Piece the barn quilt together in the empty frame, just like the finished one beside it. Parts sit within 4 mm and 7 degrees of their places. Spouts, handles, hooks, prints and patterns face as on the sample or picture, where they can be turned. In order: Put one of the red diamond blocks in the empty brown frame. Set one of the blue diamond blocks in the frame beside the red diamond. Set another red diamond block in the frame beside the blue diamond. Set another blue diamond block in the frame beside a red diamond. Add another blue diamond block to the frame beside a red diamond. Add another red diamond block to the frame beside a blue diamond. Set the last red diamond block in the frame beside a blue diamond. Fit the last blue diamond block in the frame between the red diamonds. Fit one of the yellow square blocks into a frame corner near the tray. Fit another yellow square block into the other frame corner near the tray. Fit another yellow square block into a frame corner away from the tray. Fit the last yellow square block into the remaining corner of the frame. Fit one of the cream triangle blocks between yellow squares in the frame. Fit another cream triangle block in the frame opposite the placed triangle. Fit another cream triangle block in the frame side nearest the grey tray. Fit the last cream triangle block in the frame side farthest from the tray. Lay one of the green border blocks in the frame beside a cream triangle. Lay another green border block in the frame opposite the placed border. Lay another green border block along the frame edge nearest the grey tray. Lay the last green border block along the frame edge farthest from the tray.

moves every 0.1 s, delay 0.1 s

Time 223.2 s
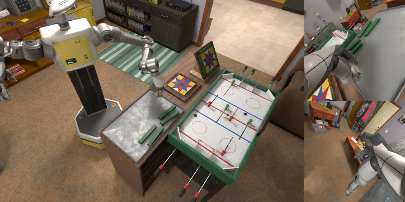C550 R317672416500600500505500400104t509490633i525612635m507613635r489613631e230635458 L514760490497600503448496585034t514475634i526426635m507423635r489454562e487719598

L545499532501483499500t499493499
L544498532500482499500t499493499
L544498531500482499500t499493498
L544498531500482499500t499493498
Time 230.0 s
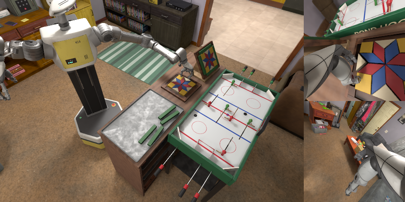C550 R317672416500600500505500400104t509490633i525612635m507613635r489613631e231635458 L572770546481598501402481507048t513481634i526418635m507417636r489456571e485718601

hold
hold
hold
L500497501
L500495501
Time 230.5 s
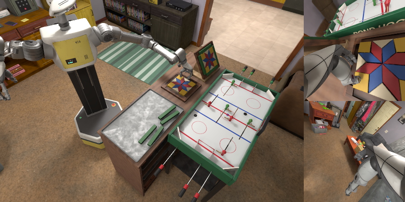C550 R317672416500600500505500400104t509490633i525612635m507613635r489613631e231635458 L571770546480598501402480507048t513481634i526418635m507417636r489456571e485718601

L498488500500501500500
L494480496500502500500
L487471489500505500500e504485507
L480466482500508501500
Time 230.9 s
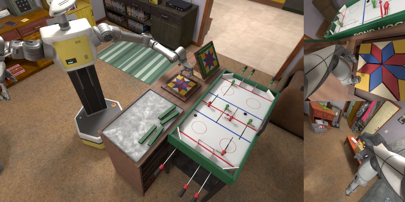C550 R317672416500600500505500400104t509490633i525612635m507613635r489613631e231635458 L570765545481598502402481509048t513481634i526418635m507417636r489456571e486714603

L474463476500510501500
L470463471500511501500
L469465466500511501500
L469468463500511501500
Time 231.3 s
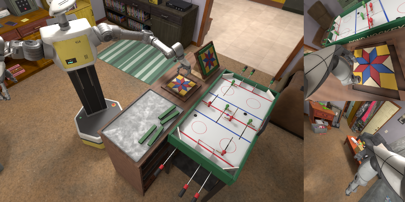C550 R317672416500600500505500400104t509490633i525612635m507613635r489613631e231635458 L559750534481598505405480523048t513481634i526418635m507417636r489456571e488709604

L469472460500509501500
L470476457500508502500
L471481455500506502500
L472486452500504501500
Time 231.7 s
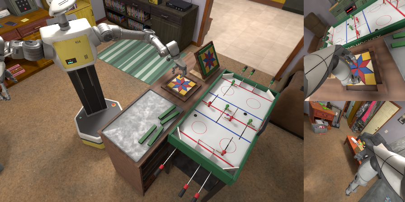C550 R317672416500600500505500400104t509490633i525612635m507613635r489613631e231635458 L547739517481598508409479535048t513481634i526418635m507417636r489456571e494705597

L474492450500503500500
L475497449499502500500
L477502449499502500500
L478505449
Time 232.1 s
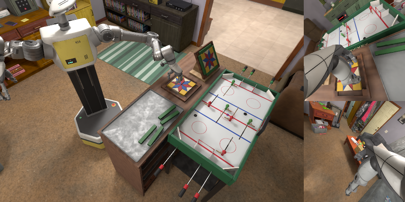C550 R317672416500600500505500400104t509490633i525612635m507613635r489613631e231635458 L537737495481598509410479538048t513481634i526418635m507417636r489456571e501707581

L479509450499501499500
L479512450498501499500
L478514451498501498500
L478515451498500497500
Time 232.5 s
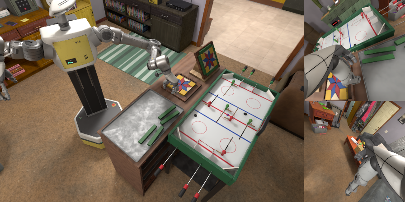C550 R317672416500600500505500400104t509490633i525612635m507613635r489613631e230635458 L529741473482598509411480540048t513481634i526418635m507417636r489456571e502713562

L476515452497500496500
L474515453497500495500
L473514454497501495500
L472515455497502495500
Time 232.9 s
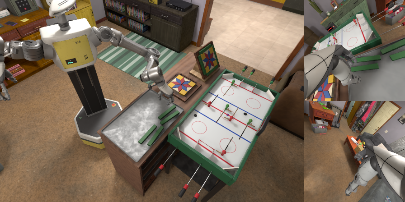C550 R317672416500600500505500400104t509490633i525612635m507613635r489613631e230635458 L519748453488599506410487541048t513481634i526418635m507417636r489456571e498721544

L470516455497503495500
L470516456497505495500
L471517456497506496500e485508466
L472518457497507496500e485506467
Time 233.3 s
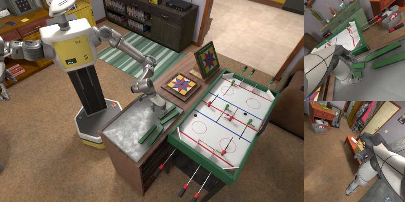C550 R316672415500600500505500400104t509490633i525612635m507613635r489613631e230635458 L507755433496600503411495546048t513481634i526418635m507417636r489456571e492725528

L473518459497507497500
L475518462497508497500
L480517468497507498500
L485516476498505499500
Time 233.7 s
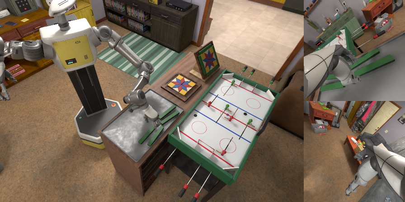C550 R316672415500600500505500400104t509490633i525612635m507613635r489613631e230635458 L496763415501600501417500555048t513481634i526418635m507417636r489456571e485728515

L490513485498503499500
L495510493
L498505498499501500500
hold
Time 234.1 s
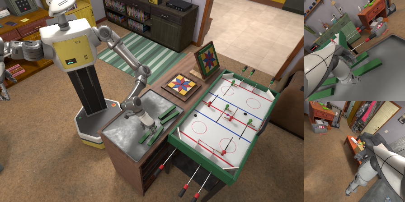C550 R316672415500600500505500400104t509490633i525612635m507613635r489613631e230635458 L493768409502600499419502558048t513481634i526418635m507417636r489456571e482730512

hold
hold
hold
L501500502
L502500502
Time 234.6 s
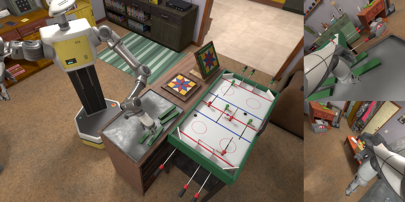C550 R316672415500600500505500400104t509490633i525612635m507613635r489613631e230635458 L493768409502600499419502559048t513481634i526418635m507417636r489456571e482730513

hold
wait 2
L500500501t501497500i500504500m500504500
L500501501t501495500i500505500m500505500
L500502502i500505500m500506500
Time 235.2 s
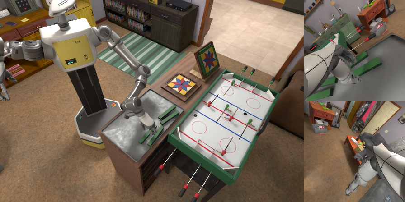C550 R316672415500600500505500400104t509490633i525612635m507613635r489613631e230635458 L493769409502600499419502559044t514480634i526420635m507419636r489456571e482730513

Lt501496500i500504500m500505500
L501501501t500499500i500501500m500501500
L501501501t500494499i499503499m500503499r500500498
L500502501t500498500i500501500m500501500r501500500
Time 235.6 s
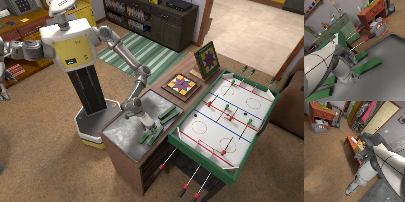C550 R316672415500600500505500400104t509490633i525612635m507613635r489613631e230635458 L493770409502600499419502559035t514476634i526424635m507424636r489456571e482730513

L500504501t500498500i500501500m500502500
L500507501t500495499i500503500m500503499r500500498
L500510501t500501500i500499500m500499500r500500501
L500509501i500499500
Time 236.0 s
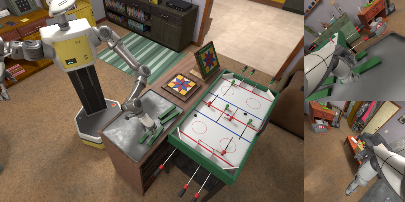C550 R316672415500600500505500400104t509490633i525612635m507613635r489613631e230635458 L493772409502600499419502559027t515471633i525427635m507427635r489456569e481731513

L500506501
L500503501
hold
hold
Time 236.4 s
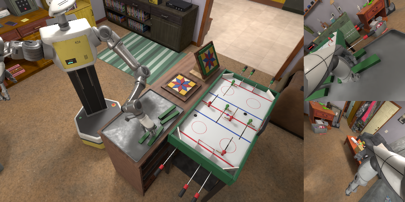C550 R316672415500600500505500400104t509490633i525612635m507613635r489613631e230635458 L493775409502600499419502559032t515474634i525425635m507425635r490456572e481732513

Lt500497500i500503500m500503500
Lt501494500i500506500m500507500
Lt501491500i500504500m500505500
Lt500497500i500504500m500505500
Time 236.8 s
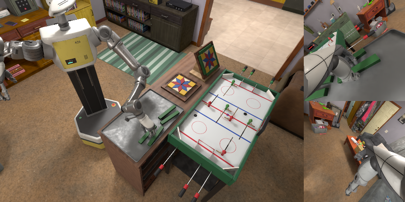C550 R316672415500600500505500400104t509490633i525612635m507613635r489613631e230635458 L493775409502600499419502559023t515469634i525430635m507429636r490456572e481732513

Lt500502500i500502500m500501500
Lt500497499m500503499r500500499
Lt501492498i500502499m500503498r500500497
Lt501492498
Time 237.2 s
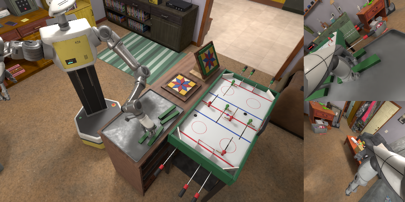C550 R316672415500600500505500400104t509490633i525612635m507613635r489613631e230635458 L493775409502600499419502559022t515469634i526431635m507430635r490456570e481732513

Li500503499m500503499r500500497
Lt500494499m500504499r500500497
Lt500494499r500500497
Lt500494499r500500497
hold
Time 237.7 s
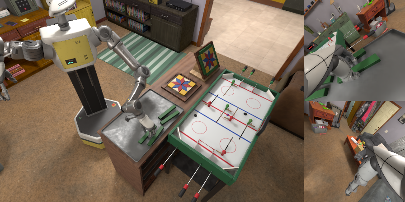C550 R316672415500600500505500400104t509490633i525612635m507613635r489613631e230635458 L493775409502600499419502559022t515469634i526431635m507430635r490456566e481732513

L501494502t501493499r500499497e504495499
L501485503
L505476508501498502500
L510472516503495504500t501493498r499499499
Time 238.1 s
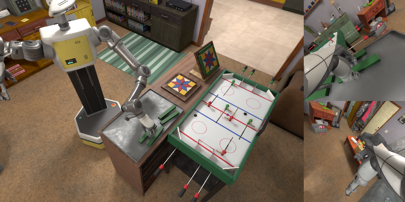C550 R316672415500600500505500400104t509490633i525612635m507613635r489613631e230635458 L493771409501600499419502559022t515469634i526431635m507430635r490455563e483730514

L518473526504494506500
L526477537505495508500
L532484544506496508500
L535490546505498508500e522487533
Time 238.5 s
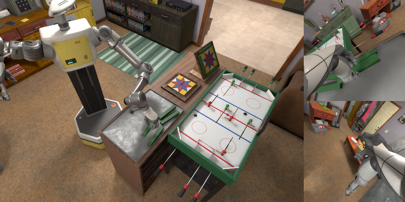C550 R316672415500600500505501400104t509490633i525612635m507613635r489613631e230635458 L501761421492600504415491552022t515469634i526431635m507430635r489454562e490726522

L537495547505500507500
L538497546504501505500
L537498545503502504500
L538499544502502503500
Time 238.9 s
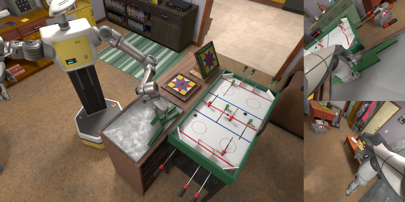C550 R316672416500600500505500400104t509490633i525612635m507613635r489613631e230635458 L516759441483598510416481551022t515469634i526431635m507430635r489454562e497721539

L539500544502502502500
L539501543501502501500
L539499543501503501500
L540497542500504500500
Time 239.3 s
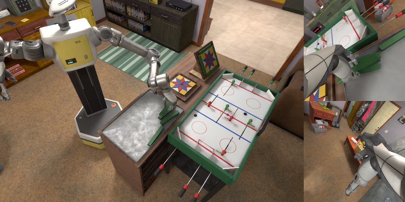C550 R317672416500600500505500400104t509490633i525612635m507613635r489613631e230635458 L532760459481597512419477554022t515469634i526431635m507430635r489454562e501716555

L540496541500504499500e507481532
L540497541500504499500
L541499540499504499500
L541502539499503499500
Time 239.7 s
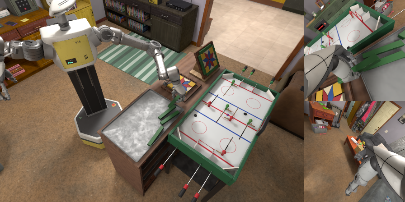C550 R317672416500600500505500400104t509490633i525612635m507613635r489613631e230635458 L549759476482597514422477559022t515469634i526431635m507430635r489454562e503709568

L541504539499502498500
L541504539
L541506538500501499500
L539508536500501499500
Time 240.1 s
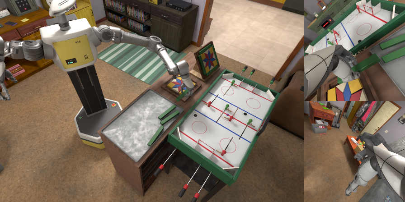C550 R317672416500600500505500400104t509490633i525612635m507613635r489613631e230635458 L567761493484598513424479561022t515469634i526431635m507430635r489454562e504705574

L535508532499501498500
L528508527
L520508520
L512508512
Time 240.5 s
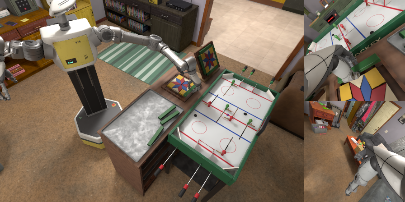C550 R317672416500600500505500400104t509490633i525612635m507613635r489613631e230635458 L581765505485598512424480563022t515469634i526431635m507430635r489454562e504704573

L505505506
hold
L499499501
L499499500500501499500
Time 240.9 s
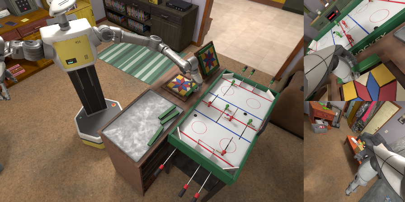C550 R317672416500600500505500400104t509490633i525612635m507613635r489613631e230635458 L584767508485598512424481562022t515469634i526431635m507430635r489454562e504705573

hold
L498498500500500500500
L498500500
L499502500
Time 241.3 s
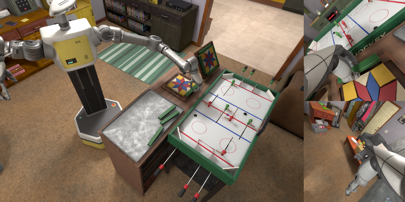C550 R317672416500600500505500400104t509490633i525612635m507613635r489613631e230635458 L584768508485598512425481563022t515469634i526431635m507430635r489454562e504705572

L499505501
L499505501
L498503501
L497500501500500500500
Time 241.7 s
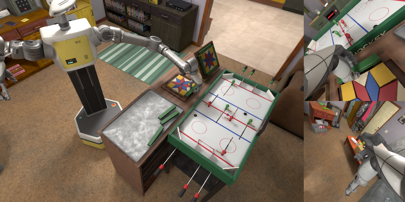C550 R317672416500600500505500400104t509490633i525612635m507613635r489613631e230635458 L584770508485598512425481563022t515469634i526431635m507430635r489454562e503706572

L497499503
L496499504
L496499503
hold
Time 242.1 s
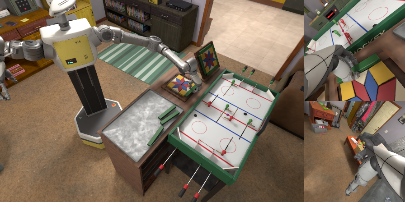C550 R317672416500600500505500400104t509490633i525612635m507613635r489613631e230635458 L582770509485598512425481563022t515469634i526431635m507430635r489454562e503706574

hold
L499499500
hold
L499500500
hold
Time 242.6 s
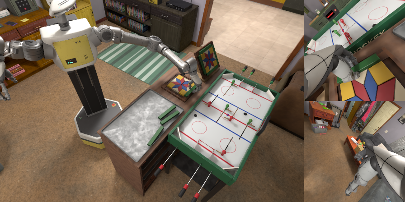C550 R317672416500600500505500400104t509490633i525612635m507613635r489613631e230635458 L582771509485598512425481563022t515469634i526431635m507430635r489454562e503706573

L499499501
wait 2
Lt503493498i499503499
Lt503493498
L498499500t503493499
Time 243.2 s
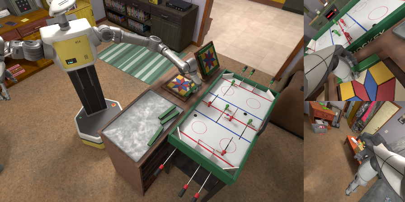C550 R317672416500600500505500400104t509490633i525612635m507613635r489613631e230635458 L582771509485598513425481563022t515468634i526431635m507430635r489454562e503706573

Lt503493499
Lt503493499
Lt503493499
Lt503493499
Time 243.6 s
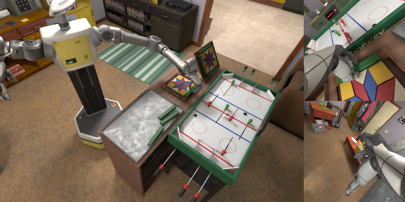C550 R317672416500600500505500400104t509490633i525612635m507613635r489613631e230635458 L582771509485598513425481563022t515468634i526431635m507430635r489454562e503706574

Lt503493498
L498499500t503493498
Lt503493498
Lt503493499
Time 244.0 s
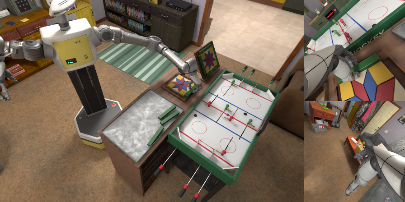C550 R317672416500600500505500400104t509490633i525612635m507613635r489613631e230635458 L582771508485598513425481563022t515468634i526431635m507430635r489454562e503706574

Lt503493499
Lt503493499
Lt503493499
Lt503493498
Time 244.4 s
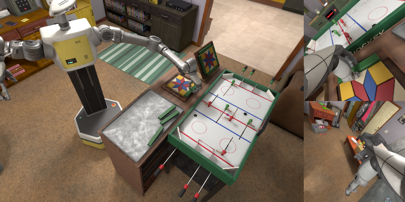C550 R317672416500600500505500400104t509490633i525612635m507613635r489613631e230635458 L582771508485598513425481563022t515468634i526431635m507430635r489454562e503706574

Lt503493498
Lt502495499i499502500m500503499
Lt501498500i500501500m500501500
Lt500500501i501500500m500499500
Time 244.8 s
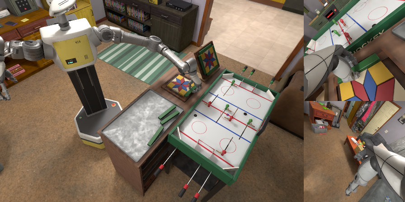C550 R317672416500600500505500400104t509490633i525612635m507613635r489613631e230635458 L582771508485598513425481563022t515469634i525430635m507430636r489454562e503706574

Lt500501500i500499500
Lt500501500m500499500
Lt500501500i500499500m500499500
Lt500502500i500498500m500498500
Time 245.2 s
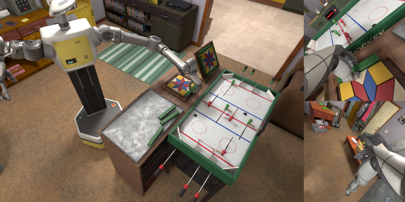C550 R317672416500600500505500400104t509490633i525612635m507613635r489613631e230635458 L582771508485598513425481563025t515470634i526429635m507428636r489454562e503706574

Lt500503500
hold
Li500501500
hold
Lt500499500
L499497500
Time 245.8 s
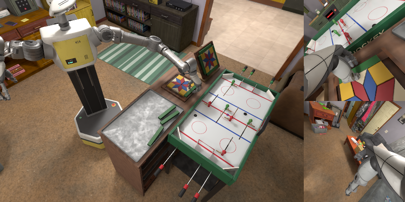C550 R317672416500600500505500400104t509490633i525612635m507613635r489613631e230635458 L582771508485598512425481563028t515472634i526428635m507427636r489454562e503706574

L499494500t500500499i500499500r500501503
L499492501t500501500r500501504
L498494501r500501506
Li500499500r501501505
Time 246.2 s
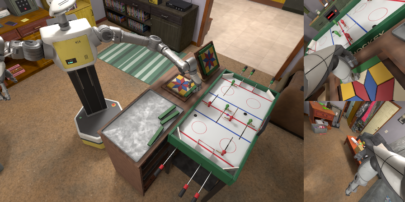C550 R317672416500600500505500400104t509490633i525612635m507613635r489613631e230635458 L582769508485598512425481563029t515473634i526428635m507427636r489456566e503705574

Lt500499500r501501504
Lr500500503
L498498500r500500502
L494495495
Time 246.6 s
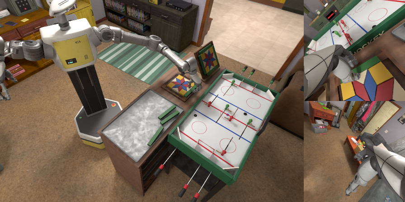C550 R317672416500600500505500400104t509490633i525612635m507613635r489613631e230635458 L582769508485598512425481563029t515472634i526427635m507427636r489456571e503705574

L488491489
L479488480
L472486474
L466485469
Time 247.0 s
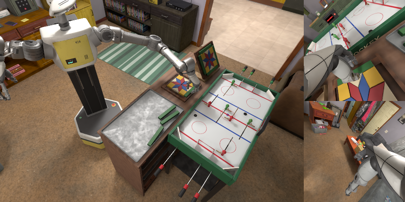C550 R317672416500600500505500400104t509490633i525612635m507613635r489613631e230635458 L574765500486598513425481563029t515472634i526427635m507427636r489456571e503705575

L463485465499499500500
L461487464498499499500e500504494
L460490464498500498500
L460495465496501495500
